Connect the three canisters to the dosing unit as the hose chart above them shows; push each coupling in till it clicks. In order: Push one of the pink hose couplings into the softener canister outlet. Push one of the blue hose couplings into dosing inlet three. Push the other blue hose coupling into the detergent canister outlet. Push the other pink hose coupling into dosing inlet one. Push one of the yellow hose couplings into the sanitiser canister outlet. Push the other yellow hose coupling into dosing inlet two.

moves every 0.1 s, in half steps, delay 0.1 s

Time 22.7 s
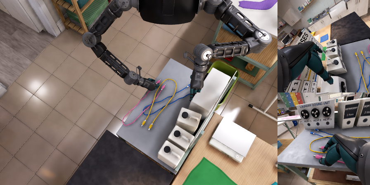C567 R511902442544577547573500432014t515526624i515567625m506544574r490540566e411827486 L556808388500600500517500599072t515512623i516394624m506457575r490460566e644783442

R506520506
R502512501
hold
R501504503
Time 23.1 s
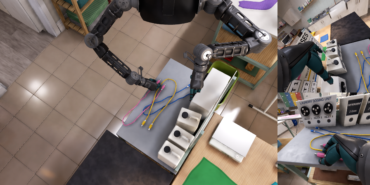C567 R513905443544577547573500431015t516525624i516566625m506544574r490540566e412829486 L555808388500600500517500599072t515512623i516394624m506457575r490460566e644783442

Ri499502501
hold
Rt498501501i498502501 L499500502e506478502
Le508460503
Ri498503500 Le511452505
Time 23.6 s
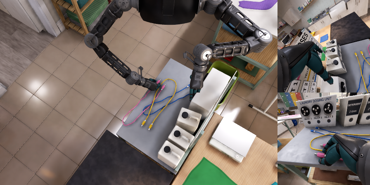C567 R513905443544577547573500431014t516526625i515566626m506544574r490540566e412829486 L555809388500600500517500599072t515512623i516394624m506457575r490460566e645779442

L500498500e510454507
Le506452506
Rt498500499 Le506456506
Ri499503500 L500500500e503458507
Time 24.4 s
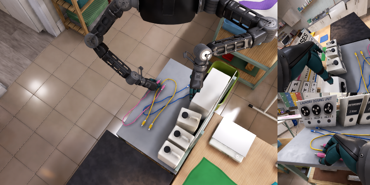C567 R513905443544577547573500431014t515526624i515567625m506544574r490540566e412829486 L555809388500600500517500598072t515512623i516394624m506457575r490460566e646762444

hold
Ri499504501
Rt497499500i499505501
R500506500t499505500i500496500 L495506489500496500500t500489501i500511501
Ri500495500 L486520471499492497500
R500508500t499506500i500494500 L475538452501488496500t500486501i500513501
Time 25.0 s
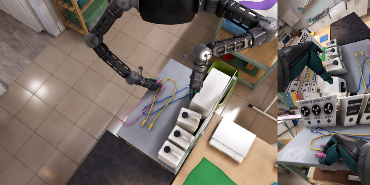C567 R513905443544577547573500431013t516527625i515566626m506544574r490540566e412829486 L555810386500600500515500599062t515506624i515401625m506457575r490460566e643762442

R500506500t499506500i501494500 L468550437499486494500t500488500
Rt498506500i500494500 L464556432499484494500t500494500i500507500
Rt498506499i500493499 L461558428499482494500t500495500e428516454
R497492501t498507499i500496499 L463560427499482494500i500501500e421518456
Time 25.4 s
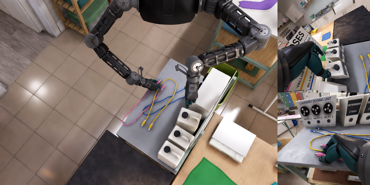C567 R513905442544577547573500431005t517532625i516561626m506544574r490540566e412829486 L548820372505600500504499600045t515494624i516412625m506457575r490460566e629766432

R492466497t499510497i501489497r500500499 L463560427500482493500t500491500i500506500m500500498r500500499e418520461
R498432492500502500500t501517494i503482493m500500497r500500497 L460562427500482493500t500501500i500501500m500500499r500499500e408526465
R508410491500506500500t502514495i503484494e470458487 L459558424497484493500t500496500i500507500e406530471
R522400496500508500500t501512496i502486495m500500497r500500497e484470492 L466560432499484494500t500503500i500498500m500500501r500500501e409536477
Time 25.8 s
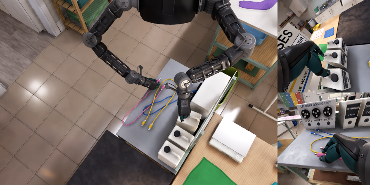C567 R512896441544577546572500430002t515534625i516559626m506544572r490540564e407823485 L540833356510599502491499600039t515490625i516416625m506457573r490460565e610771424

R530396498500510500500t502515495i503485495m500500497r500500497e480460487 L474562439499486494500e414536485
R535400502501510498500t502518494i503483494m500500497 L486566452499490494500e432538493
R533398498501510498500t502520493i503481493m500500497r500500497e488474485 L500558471e465532498
R534400492501512498500t502522492i503478491m500500497r500501497e496488485 L510548485
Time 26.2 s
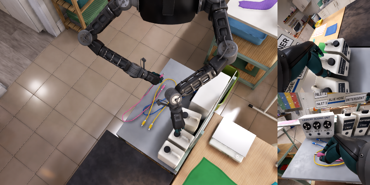C567 R519873441548577543567500425002t515534625i516559626m506544569r490540561e404815482 L535846344514599503482500598041t515491625i516414625m506457574r490460566e596778421

R533404479501514498500t503524491i505477490m500500497 L513536492
R523418458501524498500m500500497r500501498 L506518494
R512448443500540500500m500500497r500501498
R504474430500552500500t503522492i504479492
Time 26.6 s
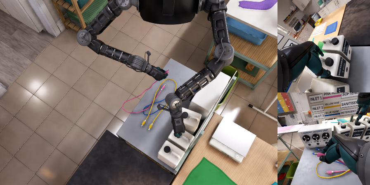C567 R525855434554577535554500416002t515534625i516558626m506544565r490541558e405816479 L537853342514599502482500598041t515492624i516414625m506457574r490460566e596781422

R496490416501556498500t503524490i505477490m500501498r500501499
R493498403501556498500r500501499
R492502401500558500500t503524491r500501499
R494504402500558500500e556548485
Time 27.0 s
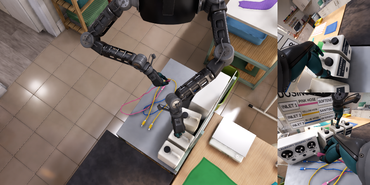C567 R524852414564576511516500401002t516534624i515559626m507545563r490543556e413825478 L537853343514599502482500598041t515492624i516414625m506457574r490460566e596781422

R494504402500558500500e563546478
R492506401500556500500e572544476
R493514406500556500500e577542475
R491530412502550501500e574534475
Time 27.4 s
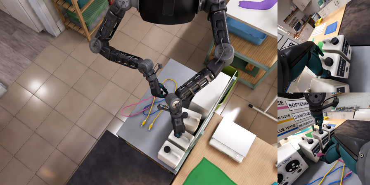C567 R523853392563576484474501403003t516534624i516559626m507545563r490543556e427834474 L537853343514599502482500598041t515492624i516414625m506457574r490460566e596781422

R489548420501540503500e564524480
R484564427499526502500e548516486
R482580437499516502500e533512493
R478592447502510501500
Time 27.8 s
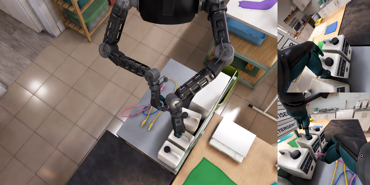C567 R520863374556576468451501413003t516534624i516559626m507545563r490543556e437837470 L537853343514599502482500598041t515492624i516414625m506457574r490460566e596781422

R479596449502508501500
R477596451500508500500
R480594455500506500500e536506490
R491582460499504502500e541502482
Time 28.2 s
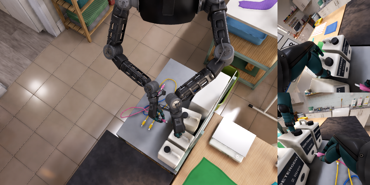C567 R515883363554576465445501417003t516534624i516558626m507545563r490543556e445839469 L537853343514599502482500598041t515492624i516414625m506457574r490460566e596781422

R510564463499504502500e551500479
R525544473
R527522482502500501500
R518506488
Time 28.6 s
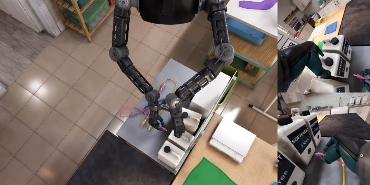C567 R518895356553576464443501418003t516534624i516558626m507545563r490543556e454839465 L537853343514599502482500598041t515492624i516414625m506457574r490460566e596781422

Rt502517494i503483493 L498500499
R502502501t501511497i502489496m500500499
hold
hold
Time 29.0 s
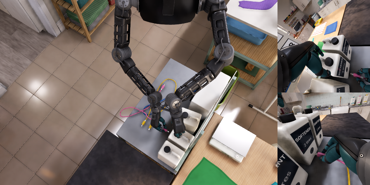C567 R519895355553577464443501418003t516533625i516559626m507545563r490543556e456839464 L537853343514599502482500598041t515492624i516414625m506457574r490460566e596781422

R501502488
R501504477
R500504476
R500502483
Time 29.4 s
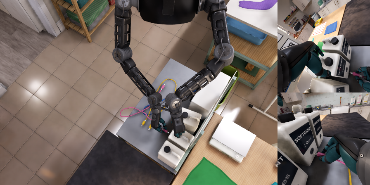C567 R520895351553577464443501418004t516533625i516559626m507545562r490543556e459837462 L537853343514599502482500598041t515492624i516414625m506457574r490460566e596781422

hold
hold
hold
R504500493 L502514487t500495500i500505500
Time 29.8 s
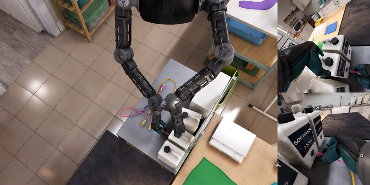C567 R520896350553577464443501418004t516533625i516559626m507545562r490543556e459837461 L537853343514599502482500598041t515492624i516414625m506457574r490460566e596781422

R512498489 L501528477
R512496489 L501532484i500505500
R506500494 L499528494t500497500i500505500
R504502498 L500522500t500497500i500505500
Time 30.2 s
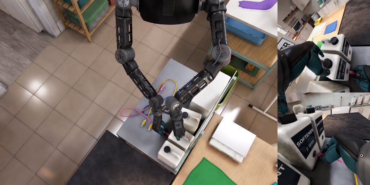C567 R522895348553577464443501418004t516533625i516559626m507545562r490543556e462836459 L537858339514599502482500598034t515487625i516419625m506457574r490460566e592785422

R505500496 L500514500t500497500i499505500
R506500494 L500508500t500496500i499505500
R506498494 Lt500496500i500505500
R507498497t502514496i502488496 Lt500496500i500505500
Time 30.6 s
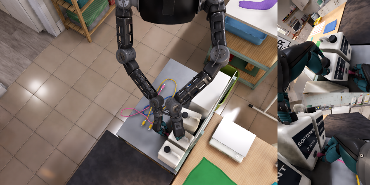C567 R522896348553577464443501418004t515533625i516559626m507545562r490543556e464835459 L537861339514599502482500598028t514484625i515425625m506457574r490460566e592786422

Rt503516495i502486495 Lt501495500i500505500
Rt504518494i503484494 Lt501495500i500505500
Rt504520493i503481493 Lt501495500i500500499
R506498499500500500500t504526490i504476490m500500501 Li500504499
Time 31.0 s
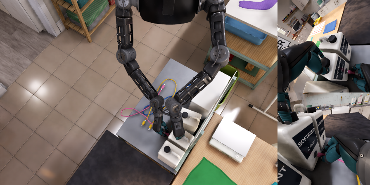C567 R522896347553577464443501418003t515534625i516559626m507545562r490543556e464835459 L537861339514599502482500598023t515480625i515429626m506457574r490460566e592786422

R509496497502506504500t506534483i507468483 L501508503t501489498i501512498m500500498r500500498
R513494495504510508500t506535483i507467482 L498516506t502482495i503520495m500500497r500500497
R519492493504512505500i505465481 L497522508t503481495i503521494m500500497r500500497
R522494496502514501500i507465481 L496526509t502485497i502518496m500500497r500500497
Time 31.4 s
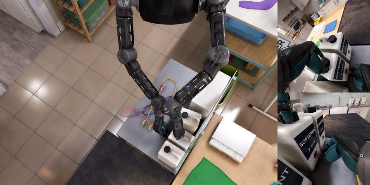C567 R523895347548580463439500421001t512535624i516559626m507545563r490543556e467834458 L537861339514599502482501598018t514477624i515430625m506457572r490460564e592787422

R525496495500514500500e535488487 L496526509t503487498i502515497m500500497r500500497
R531496494498514499500t512533484e533484483 L495526511t503488498m500500497r500500497
R533494493t509533484e530482484 L494526513t503490498i502512497m500500497r500500497
R536492493e524482485 L494526513t503493499i502510498m500500497r500499497
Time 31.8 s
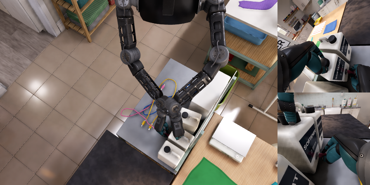C567 R525895346543580459431500428000t507537623i516559626m507545563r490543556e472832456 L537861339514599501481501598018t512477624i514430625m506457568r490460560e591787422

R531492494e520482485 L491526513t503495500i502509499m500500497r500499497
R533492493499498497500e521484487 L491526513t504494500i502511499m500500497
Re518488491 Lt504493499i502513498m500499498r500499498
Lt504494499i502512498m500499498
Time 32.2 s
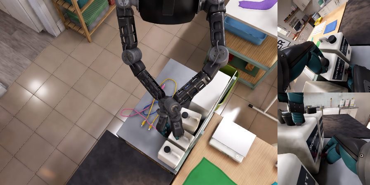C567 R526895345542581458429500429000t501539621i516559626m507545563r490543556e474830454 L536861339514599501481502598018t511475623i514429626m506456564r490459557e591787422

Lt504497500i502510498r500499499
Lt504498500i502508499m500500501r500499501
Rt513523492i505473488 Lt504499500i502507499m500500503r500500502
R521494502t505508498i502490497 Lt504498500i502508499r500501503
R514494504t500499500i500501500e487500498 Lt504496500i502510498
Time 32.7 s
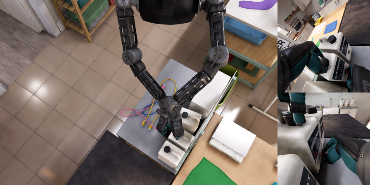C567 R527894345542581458430500429000t500539621i516560626m507545563r490543556e473830454 L536861339514599501481502598019t511476623i514429625m506456566r490458558e591787422

R508498506496490495500t501496500i500502499e473500497 Lt504493500i502513498m500500499r500500499
R496502509496484495500t500494500i499503499e462502499 Lt504491499i502515497m500500498r500499498
R481506514498482496500t508492502i499504499m500498503r500498504 Lt504490499
R470510516498482496500t512492503m500499503r500499505 Lt504492499i502514498m500499498r500499499
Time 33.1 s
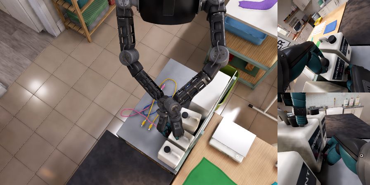C567 R527894346548578461436500423006t502533621i515564625m507545564r490542556e466831454 L536861339514599501481502598019t511476623i514429625m506456564r490458557e591787422

R467510517498486496500t512495503i500501500m500499507r500499505 Lt504493499i502512498r500499499
R470510516498490496500t507499501r500499506 Lt504495499i502511498
R482506512r500499505 Lt504497500i502508499m500500501
Rt502501500m500500502r500499504 Lt504498500i502507499m500501502r500501502
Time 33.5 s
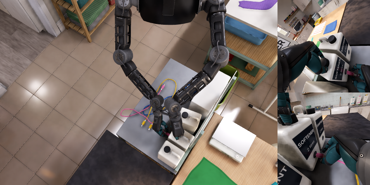C567 R521895348553576463443500418011t514529624i515565625m507543570r490541564e458832456 L536861339514599501481502598019t511476623i514429625m506455563r490457556e591787422

Rm500500502 Lm500501503
R497504505 Lt504497500r500501502
Rm499500502 Lt504496500i502509499
Rm499500502 Lt504494500i502511498m500500499
R496504507 Lr500500499
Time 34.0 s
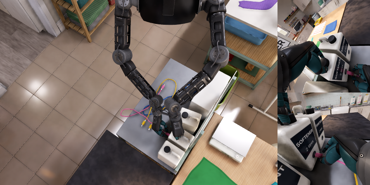C567 R521895348553576463443501418010t515529624i515565625m506543573r490540566e458832456 L536861339514599501481502598019t511476623i514429625m506456566r490458558e591787422

R494506508 Lm500499498r500499498
Lt504495499i502510498
Lt504496500i502509499
Lt504497500m500500501r500501501
R498502506 Lt504495500i502510499m500501501
Rt500504500i500495500 Li502510498
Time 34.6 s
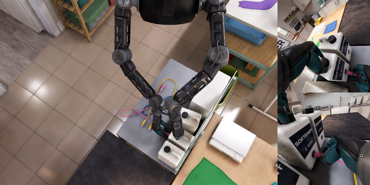C567 R521896349553576463443500418010t515529624i515565625m506543574r490540566e457833457 L536861339514599501481502598019t511476623i514429625m506455565r490458557e591787422

R494502508 Lt504496500i502509499
R492502512502500501500t500504500i500494500 Lt504497500i502508499
Rt500504500i501494500 Lt504498500i502507499m500500501r500500501
R497504508t500503500i501494500m500500501 Lm500500502
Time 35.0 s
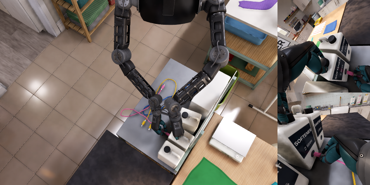C567 R520895350553577463443501418002t515534624i516559626m506543574r490540566e456833457 L536861339514599501481502598019t511476623i514429625m506456565r490458558e591787422

Rt500503500i501494500 Lt504499500r500500502
R499502504t500504500i500495500 Lt504497500i502508499
R504500501t499500500i500497499 Lt504494499i502511498r499500500
R511498498t501510496i502488495m500500498r500500499 Lt504492499i502513497m500500498r500500498
